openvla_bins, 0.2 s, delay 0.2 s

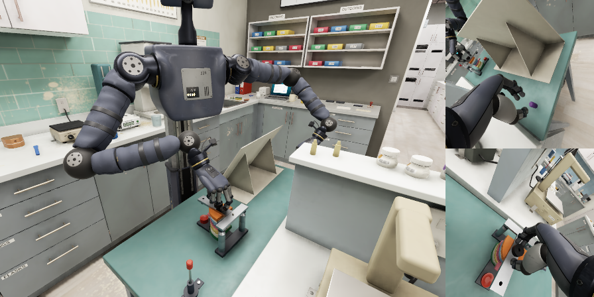R -16 180 685, -2 92 39, 82 24 -52, 35, tips 15 22 124, 24 72 125, 6 72 125, -10 41 64, -22 40 58. L 408 66 1074, -1 92 40, 97 -9 23, 23, tips 15 -28 124, 24 -66 126, 6 -66 125, -10 -40 66, -21 -39 59. Base. Camera 566, 1 -92 -39

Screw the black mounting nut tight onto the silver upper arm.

129 128 128 128 61 99 93 128 128 128 128 128 128 128 128 128 128 127 128 128 127 128 128 128 128 128 128 128 62 128 128 128 128 128 128 128 128 128 128 128 128 128 128 128 128 128 128
